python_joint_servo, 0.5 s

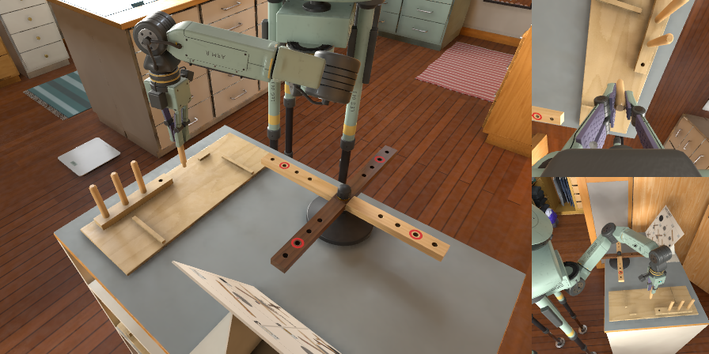R joints -24 115 72 103 62 100 105, 592 -251 173, 1 -1 -100, -19 -98 1, 13. Torso joints 577. Base. Camera 1224 161 685, -71 -22 -67, -27 96 -2
arm.servo_j([-0.413, 2.003, 1.254, 1.796, 1.079, 1.745, 1.829])
arm.gripper.move(0.013)
torso.move(0.577)
base.move(0.000, 0.000, 0.000)

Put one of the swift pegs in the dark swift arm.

arm.servo_j([-0.837, 1.985, 1.047, 2.047, 0.947, 1.789, 1.654])
arm.gripper.move(0.008)
torso.move(0.578)
